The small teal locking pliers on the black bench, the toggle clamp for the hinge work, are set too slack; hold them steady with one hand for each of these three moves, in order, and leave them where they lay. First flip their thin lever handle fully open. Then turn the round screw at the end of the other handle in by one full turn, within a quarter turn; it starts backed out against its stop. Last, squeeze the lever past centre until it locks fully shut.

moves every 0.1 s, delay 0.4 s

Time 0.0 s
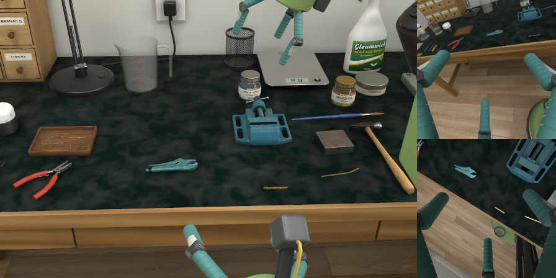C534 R527586453463592509549512587102e614539471 L507600339474525593593482531102e572618250

hold
R500500500505489499500
R500500500512471497500 L500500500
R500500500518455496500
R500500500521446495500
R500500500523443495500
R500500500523442495500
R500500500524442495500
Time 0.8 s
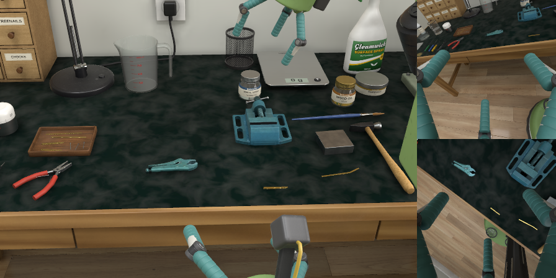C534 R527586453463592509526501596102e613540472 L507600339474525593593482531102e572618250

R500500500524442494500
R500500500524441494500
R500500500523441494500
R500500500523441495500e495512504
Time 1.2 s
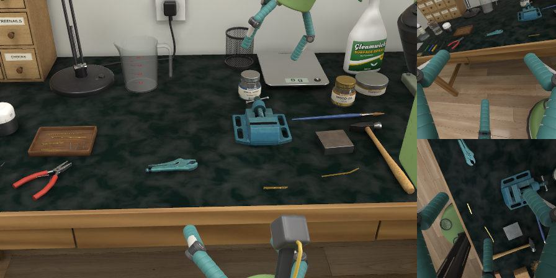C534 R527586453463592508471480593102e613543473 L507600339474525593593482531102e572618250

R500500500523442495500
R491511498521448495500
R478529495517459494500
R465546492513468493500
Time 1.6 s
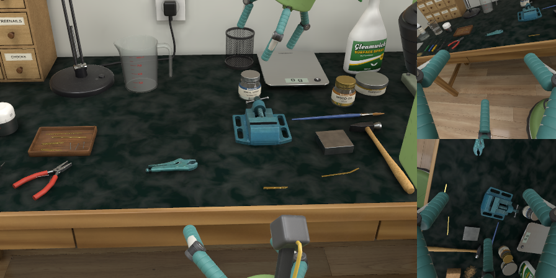C534 R527586453463593508416463540102e611547475 L507600339474525593593482531102e572618249

R458555490510474493500
R456558490509476494500
R457558489509477494500
R457558489509477494500
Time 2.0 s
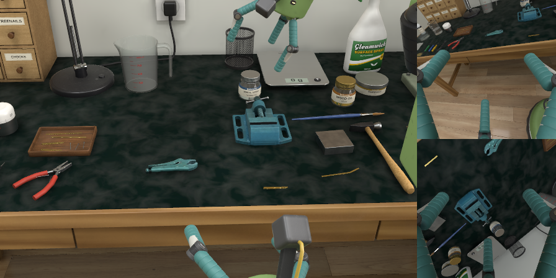C534 R523591452464593509407465490102e607549477 L507600339474525593593482531102e572618249

R457558489508477494500
R456559489508476494500
R456559489508476494500
R465547491506481495500
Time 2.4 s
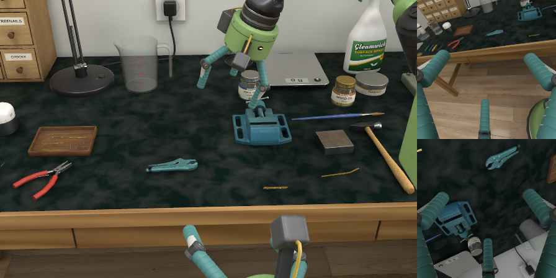C534 R507611448470595510412476458102e582557482 L507600339474525593593482531102e572618249

R478529494
R491513498502495499500
hold
hold
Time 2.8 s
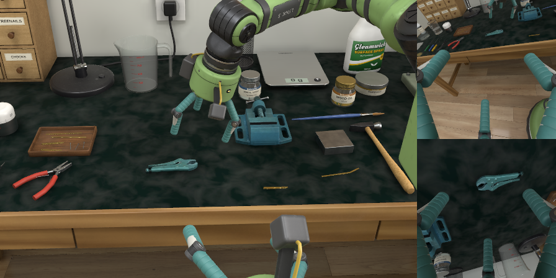C534 R494630445474596510425487435102e565571480 L507600339474525593593482531102e572618249

hold
R495509502497500493464
R491518503494500486500
R490527503492500480500
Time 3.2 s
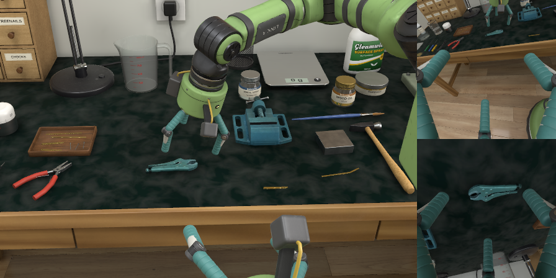C534 R491633444475596511428489432102e562573480 L507600339474525593593482531102e572618249

R493530501491500479500e471517486
R497530500493499484500
R499525499
R500517500
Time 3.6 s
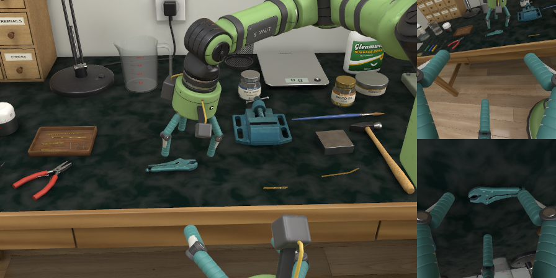C534 R490636445483598507427492432080e560575479 L507600339474525593593482531102e572618249

hold
hold
R500501500501500501477
hold
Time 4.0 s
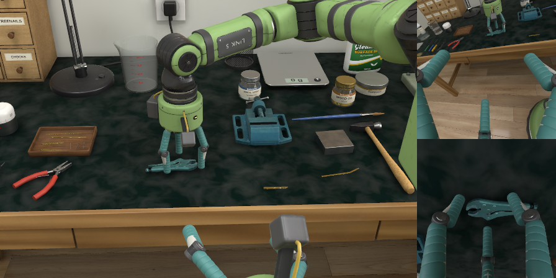C534 R488646445500600499427500432066e551580474 L507600339474525593593482531102e572618249

hold
R500500500500500500500
hold
R500500500500500500496
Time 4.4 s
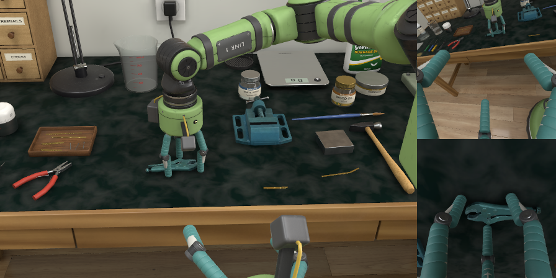C534 R489647445500600500427500432054e551581474 L507600339474525593593482531102e572618249

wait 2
R500488500 L500500500505496484460
R499474499499502500500 L500500500509491468460
R496456496496508502500 L500500500513488454460
R493445490493514504500 L499500501514487451460
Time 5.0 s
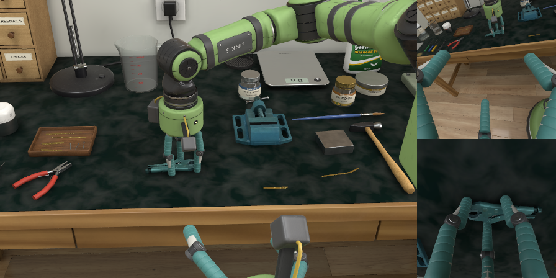C534 R489647445500600500427500432046e552581474 L507600339474525593593482531102e572618249

R485444479490519506500 L493503506512487458469
R477450467488521506500 L485506511509489467500
R468464456487522505500 L479508516508490473500
R462476449487522505500 L476509518507491476500
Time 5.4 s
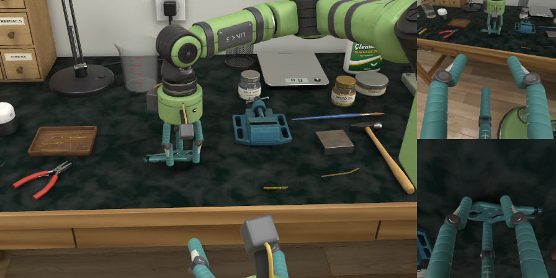C534 R488639444499600498424498435046e552579475 L507600339474525593578449536052e572618249

R459485444487522504500 L476509519507491478500
R459490443486522504500 L476509519507491478500
R459491442486521503500 L477509518507490479500
R459492443485521503500 L476509518507490479500
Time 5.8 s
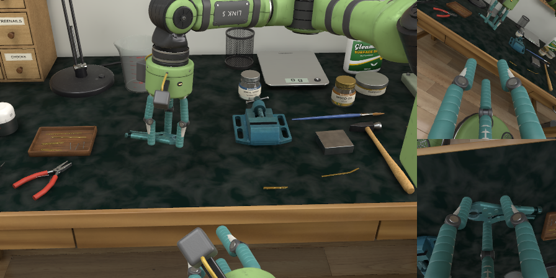C534 R479622432489598485410484459046e546577472 L501602343472525593545418536034e567619252

R459492442485521502500 L476509518507490479500
R459492443484521502500 L476509519508491478500
R459492443484521501500 L476509519508491478500
R461493446483522500500 L476509519508491479500
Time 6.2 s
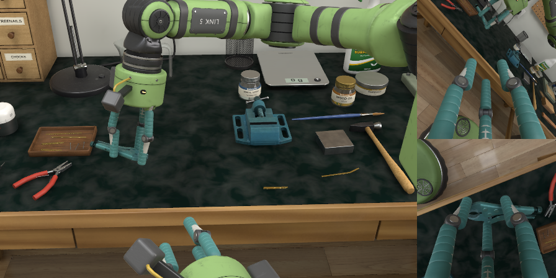C534 R465620413481595474404477484046e534581463 L494605349469525591520407532034e561622259

R472494460483531493500 L476509518508490479500
R484497478482541486500 L477509518508490479500
R494498493482550479500 L477509519508491479500
R499500499481553476500 L477508519509491479500
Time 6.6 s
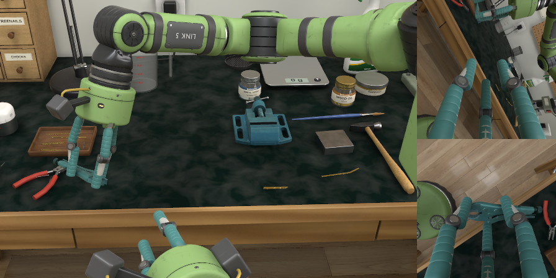C534 R452617395473589463404476512046e524584452 L486608356466525590493403525034e556625267

R500500500481554475500 L476509519509491479500
R501501500481554475500 L476509518509490479500
R501500500481554474500 L476509518509490480500
R501499500481554474500 L477509520509491481500
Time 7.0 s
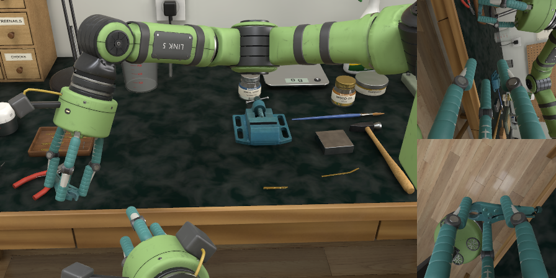C534 R448616389470586459416496553046e522586448 L479610361463526589471405515034e553626273

R500499500481555474500 L478510528507494486500
R500500500482555474500 L478512536
R500500500482555474500 L479512540501498497500
R500500500482552476500 L481512538
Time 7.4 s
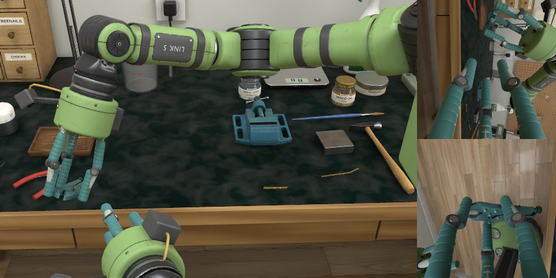C534 R448616389470586459472533590046e522588447 L470614368459526588447415500034e548628285

R500499500487537483500 L487507527
R500500500493521490500
hold
hold
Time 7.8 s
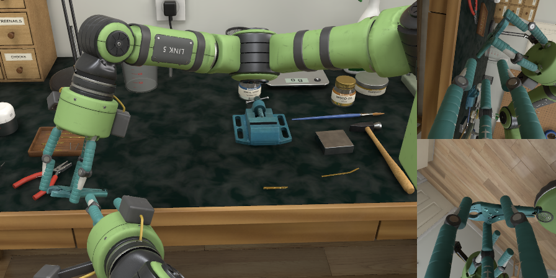C534 R448616389470586460531549582046e522589446 L464617378459525587441420495034e544627293

hold
hold
R501500500499500500490 L497504506501501501500
L494506511
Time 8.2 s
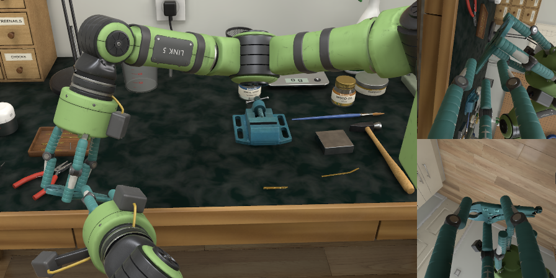C534 R448616389470586460555550566046e522590446 L461619383458526587441419495034e542626298

L493507513
R500500501 L494505510501500501500
L496503506
R500499500
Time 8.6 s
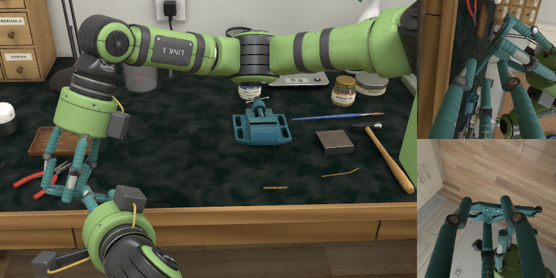C534 R448616389470586460556550566045e522590446 L461619384458525587441419495034e542626299

hold
L500500500500500500466
hold
hold
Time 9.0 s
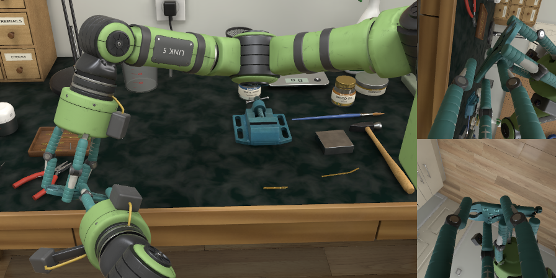C534 R448616389470586459556551566045e522590446 L459621387458524588442419495034e540625301

hold
hold
hold
L501501499500501499500
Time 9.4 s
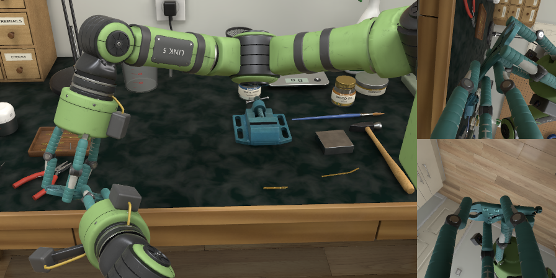C534 R448617389470586460556550566045e522590446 L459620387458524588442418494016e540625302

L501501497498506496500
L502501495496512493500
L503500493493518491500
L503500492492520490500
L503499492492521489500
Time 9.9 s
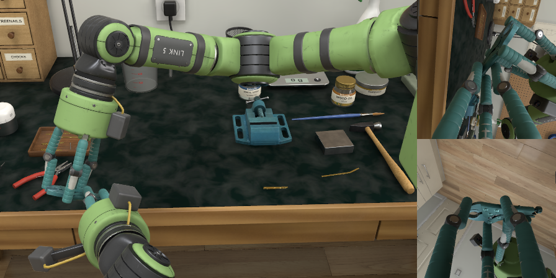C534 R448617389470587460556550566045e522590446 L459620387460524588442419496015e540624301

L504499492492521489500
L504499492492520490500
L504499492493519490500
L504500493493517491500
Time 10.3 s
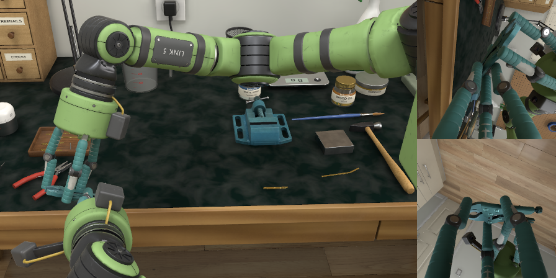C534 R448617389470586459556551566045e522590446 L459620385481534592436425515015e530616300

L503500494494515492500
R500499501500500500490 L502500496495510495500
L501500498497506497500
R500499501 L502501498
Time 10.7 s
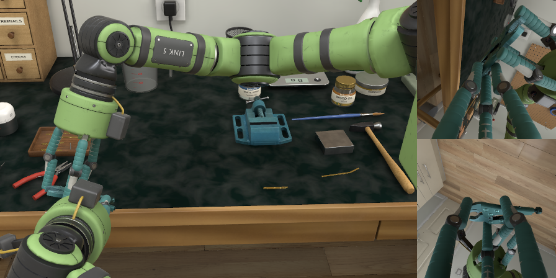C534 R448617389470586459556551566044e522590446 L460619383505542591434433534015e521604303

hold
hold
hold
hold
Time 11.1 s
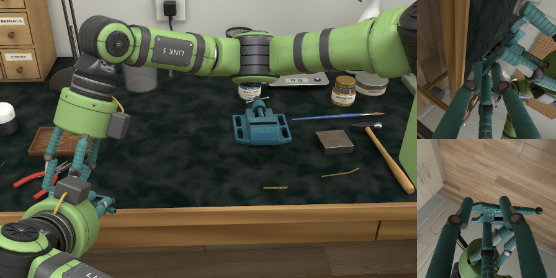C534 R448616389470586459556551565042e522590446 L460619382514544589435437542015e518597306

hold
L501502499499501499517
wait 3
L504499497501498501500
L511498490502495502500
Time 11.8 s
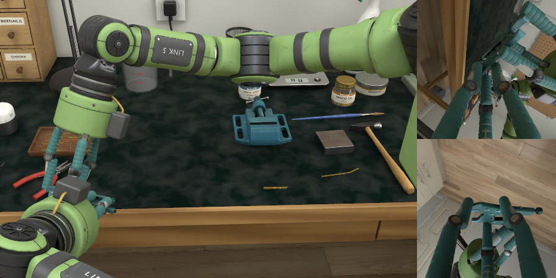C534 R448616389469586459556551566042e522590446 L461619382515545588435437543021e518596306

L518498482503492503500
L522497477503490504500e531546462
R501500500499506497500 L519496477504488504500
R501500500495517492500 L509493480505483501500
